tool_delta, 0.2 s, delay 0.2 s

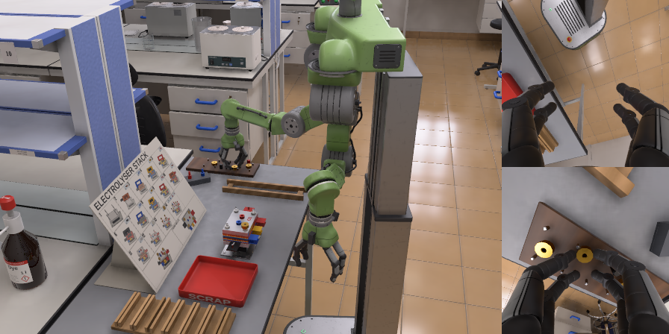R -110 1044 1963, -2 100 7, -95 0 -31, 23, tips 18 -20 146, 18 19 146, -18 16 146, -18 -17 146. L 154 945 1162, 0 100 0, 79 0 -62, 93, tips 18 54 147, 18 -54 147, -18 -55 146, -18 55 147. Base. Camera 1076, -2 48 88, 100 4 0

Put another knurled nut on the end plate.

R500500500500500500480t500527488i500464481m500467483r500532483 L500500500500500500501t500500500i500499500m500499500r500501500 B500500500
